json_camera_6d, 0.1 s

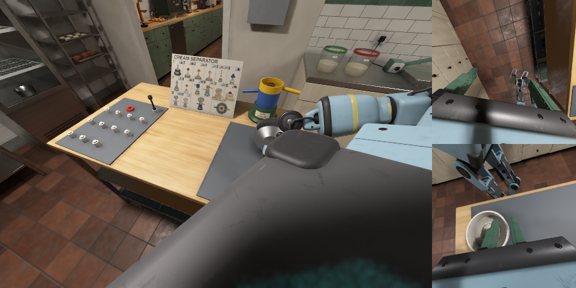R 189 134 486, -21 96 17, -94 -25 23, 24. L -566 175 130, 0 67 74, 77 -48 43, 110. Base. Head -40 48. Camera 1374, 0 -67 -74
{"right": {"position": [0.189, 0.134, 0.486], "rotation": [-0.260, 0.112, -0.959, -0.942, -0.249, 0.226], "gripper": 0.024}, "left": {"position": [-0.566, 0.175, 0.130], "rotation": [-0.643, -0.568, 0.514, 0.766, -0.476, 0.432], "gripper": 0.110}, "base": [0.000, 0.000, 0.000], "head": [-0.698, 0.836]}

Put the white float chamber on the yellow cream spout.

{"right": {"position": [0.189, 0.138, 0.490], "rotation": [-0.261, 0.112, -0.959, -0.941, -0.250, 0.227], "gripper": 0.024}, "left": {"position": [-0.566, 0.175, 0.130], "rotation": [-0.643, -0.568, 0.514, 0.766, -0.476, 0.432], "gripper": 0.110}, "base": [0.000, 0.000, 0.000], "head": [-0.698, 0.836]}
